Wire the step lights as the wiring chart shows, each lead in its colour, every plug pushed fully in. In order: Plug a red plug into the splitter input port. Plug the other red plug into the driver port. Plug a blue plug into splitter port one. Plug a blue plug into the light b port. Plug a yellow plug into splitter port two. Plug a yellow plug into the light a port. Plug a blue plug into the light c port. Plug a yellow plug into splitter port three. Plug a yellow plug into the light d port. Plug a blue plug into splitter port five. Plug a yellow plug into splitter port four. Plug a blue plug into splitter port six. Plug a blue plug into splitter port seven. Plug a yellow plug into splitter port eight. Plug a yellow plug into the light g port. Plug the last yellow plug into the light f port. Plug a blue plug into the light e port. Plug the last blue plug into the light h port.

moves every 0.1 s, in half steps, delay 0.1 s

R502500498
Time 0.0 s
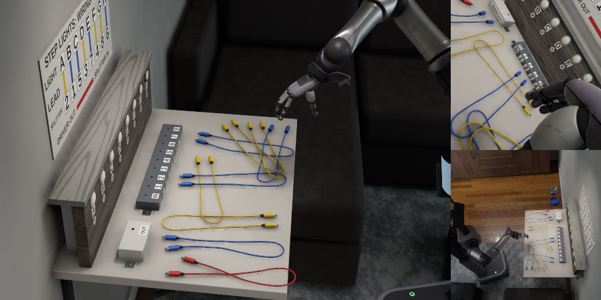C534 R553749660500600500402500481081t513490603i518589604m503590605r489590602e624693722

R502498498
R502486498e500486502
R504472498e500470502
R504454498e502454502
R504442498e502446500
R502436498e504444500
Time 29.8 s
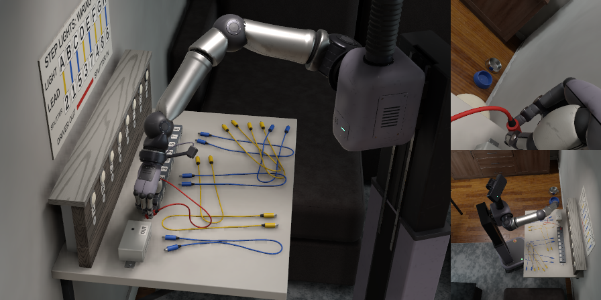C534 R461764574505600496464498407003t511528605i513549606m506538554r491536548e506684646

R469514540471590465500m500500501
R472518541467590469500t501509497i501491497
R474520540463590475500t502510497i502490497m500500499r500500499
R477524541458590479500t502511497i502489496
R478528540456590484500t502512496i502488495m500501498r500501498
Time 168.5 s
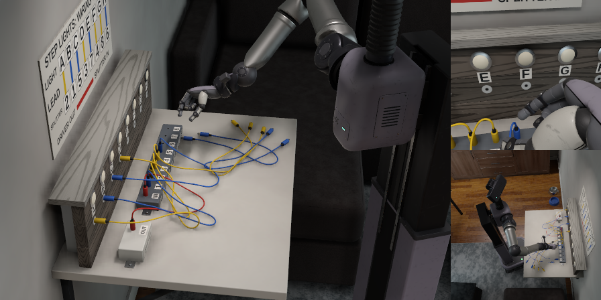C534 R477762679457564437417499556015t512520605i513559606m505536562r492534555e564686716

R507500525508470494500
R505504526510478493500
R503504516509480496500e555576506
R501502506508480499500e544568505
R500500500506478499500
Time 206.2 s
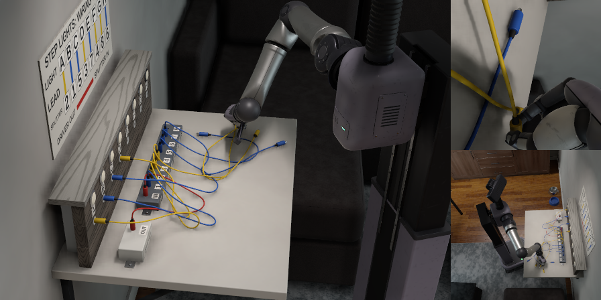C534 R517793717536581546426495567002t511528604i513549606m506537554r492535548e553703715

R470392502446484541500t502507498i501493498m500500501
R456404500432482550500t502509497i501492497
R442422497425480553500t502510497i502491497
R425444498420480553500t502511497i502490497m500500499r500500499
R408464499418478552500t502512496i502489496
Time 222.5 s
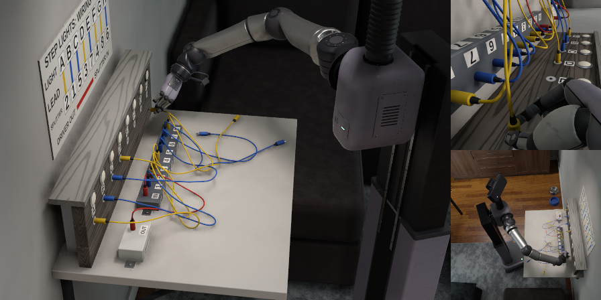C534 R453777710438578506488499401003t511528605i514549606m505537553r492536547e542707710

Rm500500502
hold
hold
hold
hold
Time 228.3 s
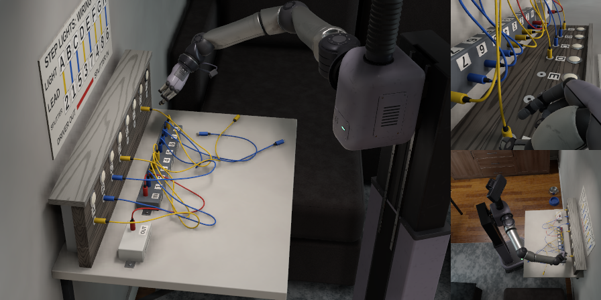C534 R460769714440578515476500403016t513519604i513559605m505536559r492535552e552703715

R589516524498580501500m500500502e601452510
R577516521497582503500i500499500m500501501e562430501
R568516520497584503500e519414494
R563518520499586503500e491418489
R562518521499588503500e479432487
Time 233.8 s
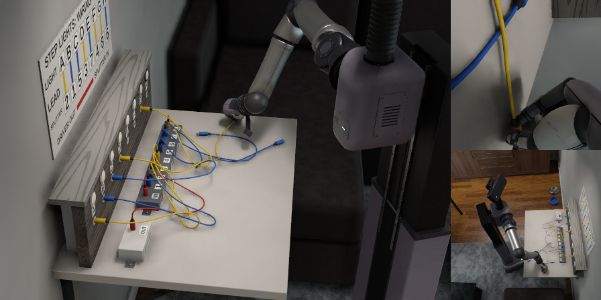C534 R514798734522579558409495542002t511529605i513549606m506537554r492535548e558700716

R491398489499466498500t501507498i501492497r500501499
R485384480501444497500t501506498i501493497m500500501r500501500
R475382474501428497500t501507498m500499502r500500501
R467396464501414497500t502509497i502492497
R457412458501408497500t502510497i502491497
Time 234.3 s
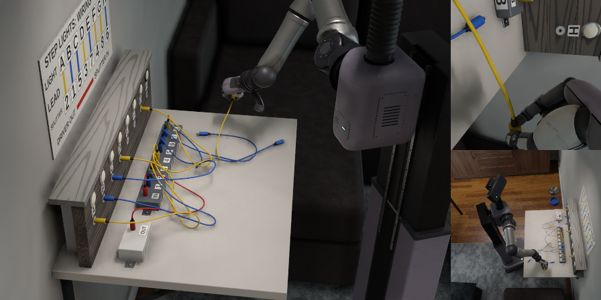C534 R510776731503579562401496509003t511528605i513549605m506537554r492535548e570682716

R447432449501404497500t502511497i502490497m500500499r500501499
R437450441501404497500t502512496i501488496
R427470434501406497500t502513496i501487496m500501498
R418486429501408497500
R409500422501412497500r500500499
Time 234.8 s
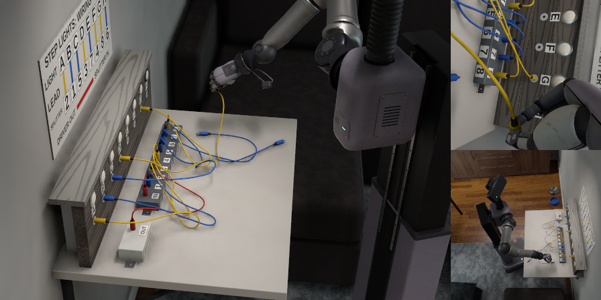C534 R496764719464579550417498444002t511529605i513549606m506538553r492536548e581675713

R399510420502416499500i502487495
R392520414502422499500
R386526410503428501500
R382532410503436501500
R382538416503446501500
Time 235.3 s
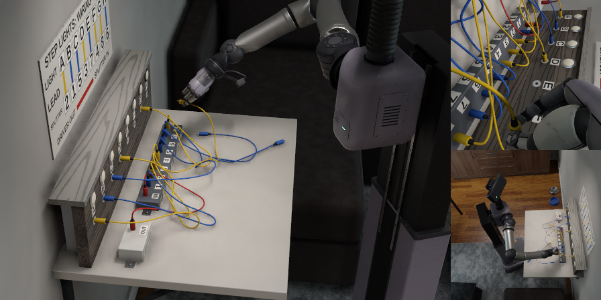C534 R473767701443578523462499408002t511529605i513549606m506538553r492536547e573695718

R391540430500458500500
R405542448500468500500
R425538468501480502500
R444532483501490502500t502512496i502489496
R468520492t502511497i502490497
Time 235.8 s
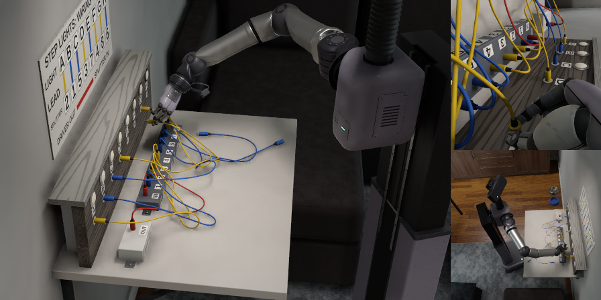C534 R452775689438578507488499401002t511529605i513549606m506538553r492536547e547705713

R486510498t502507498i501493498m500500501r500500501
Ri501494498m500499502r500499502
Ri501493498
Rm500499502r500499502
hold
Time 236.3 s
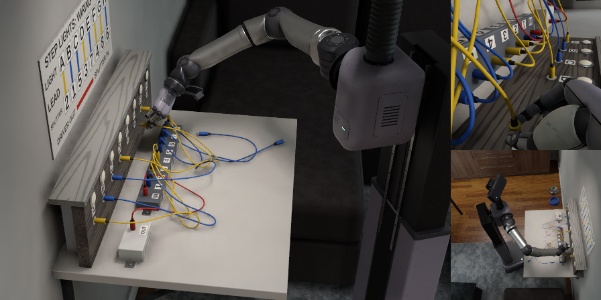C534 R449776688438578507488500401002t511528605i514549606m506537554r492535548e542706710

R497502499
R491500500
R487498499
R484498498
R487500499
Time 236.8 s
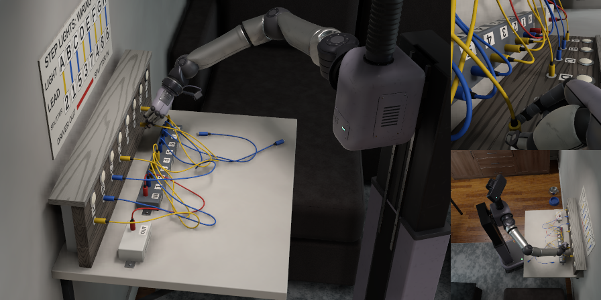C534 R448776689438578507488500401002t511528605i514549606m506537555r492535549e541706710

R488502499
R493502499
hold
hold
hold
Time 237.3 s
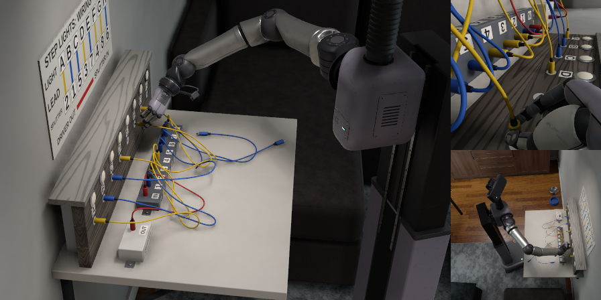C534 R446776688438578507488500401002t511528605i514549606m506537555r492535549e539707708

R497502499t501510497i501489496
Rt502514495i502485494m500501499r500500499
R495502498r500501498
R491502500t503516495i503485494m500501498
R488502499t503519493i503483492
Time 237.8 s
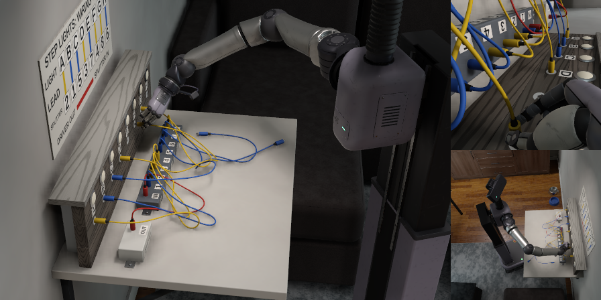C534 R446776688438578507488500401002t511528604i514548606m506538554r492536548e539707708

R488502499t503522492i503480491
Rt503524490i503478489
Rt503527488i503476488r500500499
Rt504529487i505474486
Rt503529486
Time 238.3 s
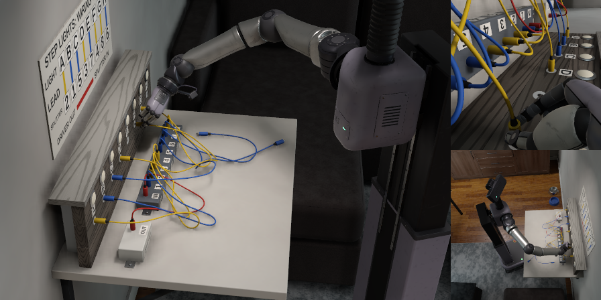C534 R445776688438578507488500401002t512529605i513548605m506538553r492536547e538707708

hold
Rt503529487
R493502499
R488502499
R485502500
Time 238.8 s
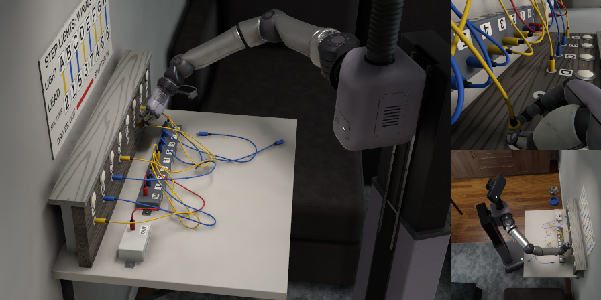C534 R445776688438578507488500401001t512529605i513548605m506538553r492536547e538707708

R480502500
R478502501
hold
hold
hold
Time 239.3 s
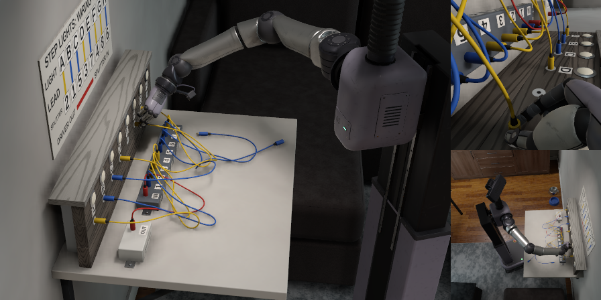C534 R443776689438578507488499401001t512529605i513548605m506538553r492536547e536708706

hold
hold
R494502501t501515495i503486495
R497502499t500501500i500499500
Rt500498500i499501500
R504502498t499497500i498502500
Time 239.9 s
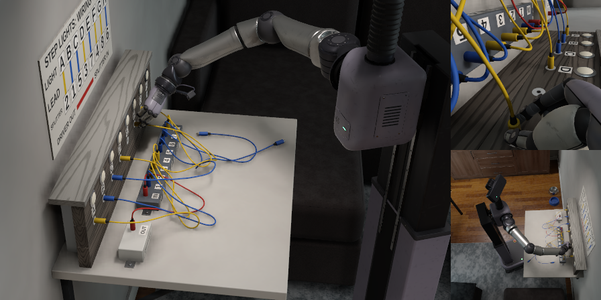C534 R443776689438578507488499401002t513528605i515549606m506538553r492536547e536708707

R516488497t499497499i499503499
R535470495t500493499i500507499m500500502r500499502
R567458499t500493500i499509500m500501503r500499504
R597458501t500495500i499506500m500500504r500499504
R623476507500502500500i500503500m499499506r500499505
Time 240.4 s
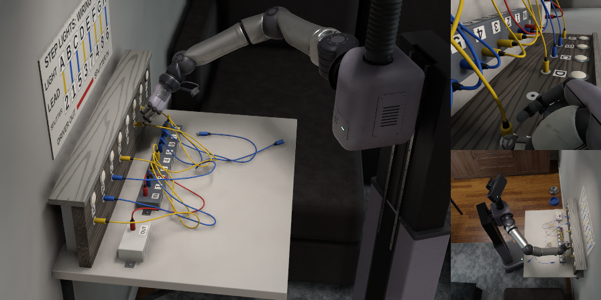C534 R448772688438578507488500401013t512521604i513556605m506538555r492535548e542705710

R636494510500508500500m499498504r500499505
R629508511497526499500m500499503
R612512507497542499500m500500503
R587512503498550501500m500500502r500500501e571440503
R566508501498550501500
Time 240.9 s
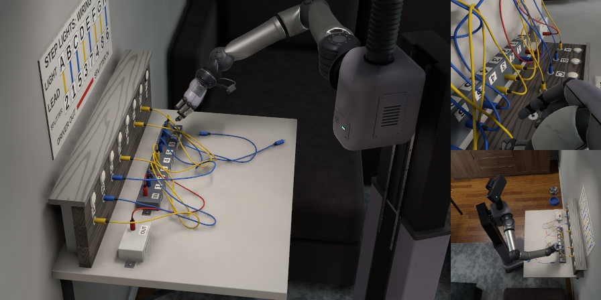C534 R474770691440578515475499403016t512519604i513559605m505536561r492534555e568701718

R552506499498550501500
R543506499498548501500e478412484
R540508497498552501500e470428482
R541512499500556500500
R546512501500566500500
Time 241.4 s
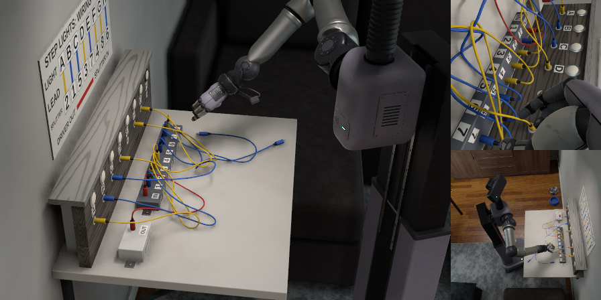C534 R486771692448578534442497419016t512519604i513559605m505536562r492534555e569684716

R552514503500576500500
R557514505502586499500
R560514506502592499500
R562514507502594499500
R562514507500596500500
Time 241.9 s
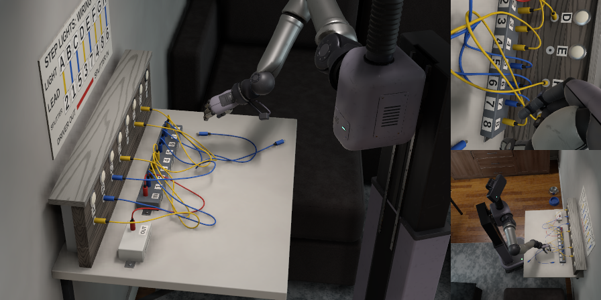C534 R497773694474579556408497462016t512519604i513559605m505536562r492534555e564684715

R562514507500598500500
R562514507501598502500
R565514509503596501500
R568516511503596501500
R576518513503592501500
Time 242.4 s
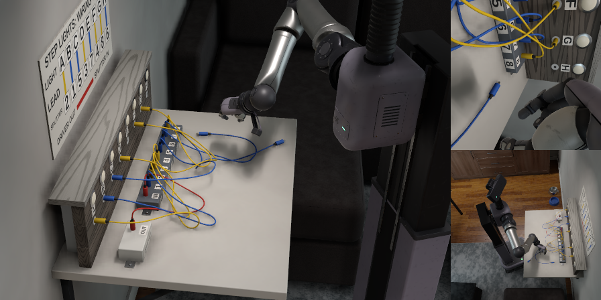C534 R512776696516579559405497531016t512519604i513559605m505536562r492534555e557697716

R583520516503586501500
R594528515503570501500
R608536516503548501500
R609546515501528502500
R600554513
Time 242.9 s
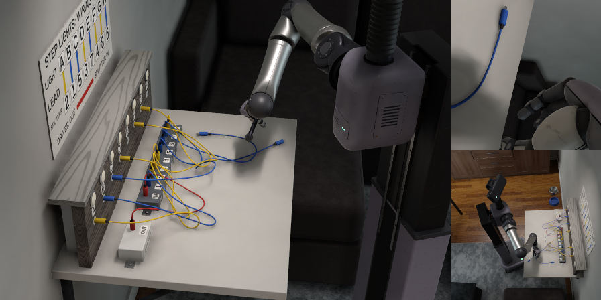C534 R531781699545578543436496577016t512519604i513559605m505536562r492534555e555702715

R575558511
R548556505
R525544502
R511528500
hold
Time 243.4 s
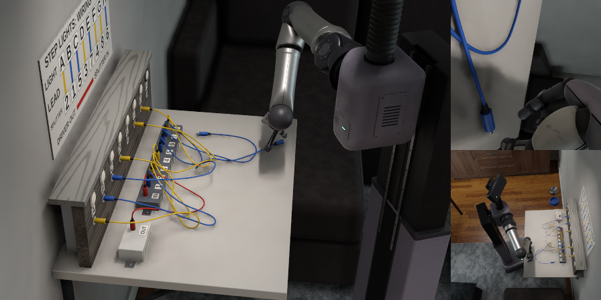C534 R547791701547579540440495580016t512519604i513559605m505536562r492534555e555705715

hold
hold
hold
R493510494502502499500
R488518492503506501500
R487526490501506502500
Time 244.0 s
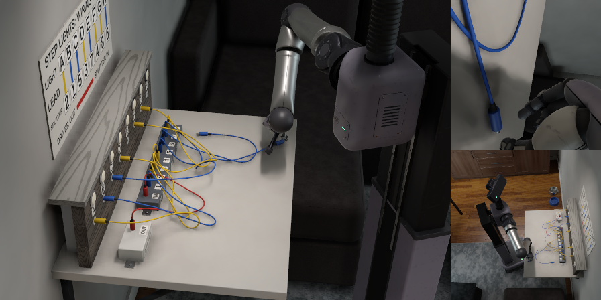C534 R547793702547578540441495580016t512519604i513559605m505536562r492534555e554706715

R490530493
R494528496500504500500
R497524497
R499518498
R499512498
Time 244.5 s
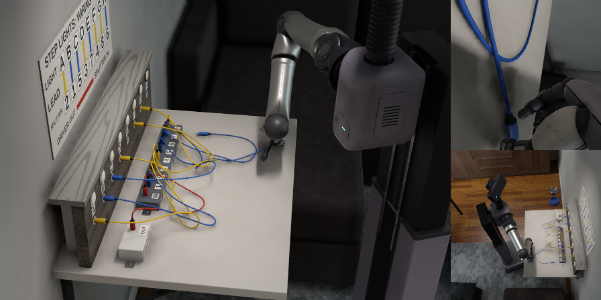C534 R545798701548578539443494582016t512519604i513559605m505536562r492534555e551711714

hold
R502506499t502500500
Rt503500501
Rt503504500i500496500
hold
Rt503504500i500496500
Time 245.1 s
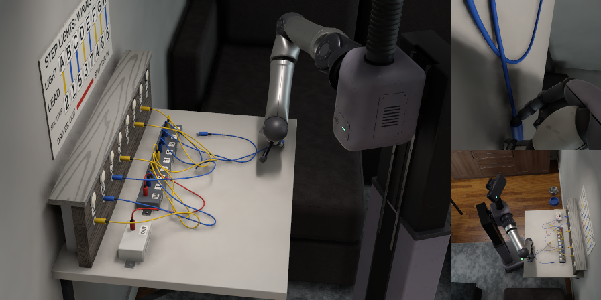C534 R545799700549579538444495582014t510521604i513558605m505536562r492534555e551712713

R501506502t503504500i500496500
Rt503504500i500496500
Rt503505500i500495500
Ri501495500
Rt503505500i501494500
Rt503505500i501493500
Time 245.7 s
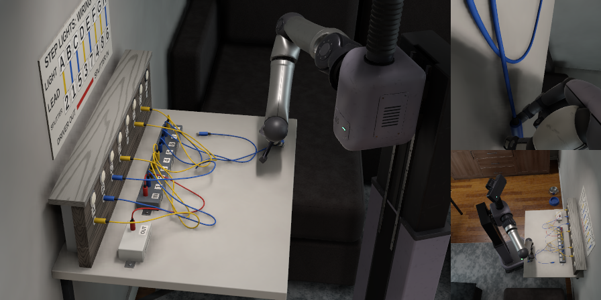C534 R545799700549578538444494582008t510524604i513553606m505536562r492534555e551712713

Rt502505500i501492499
Rt502505500i501491499
Rt502502500i501493499
Rt503506498i502490496r500500499
Rt503510497i502486495m500500497r500500497
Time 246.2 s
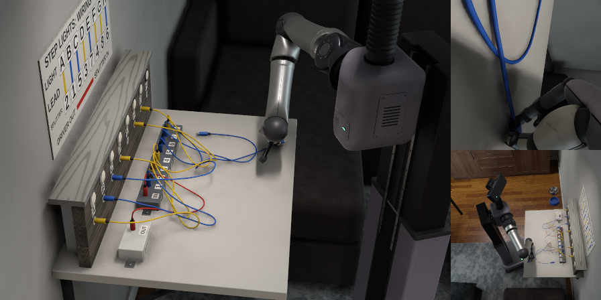C534 R545799700548578539444494582003t510528605i513550607m505536562r492534555e551712713

Rt503512496i503484494
hold
Rm500500497r500500498
Rr500500498
hold
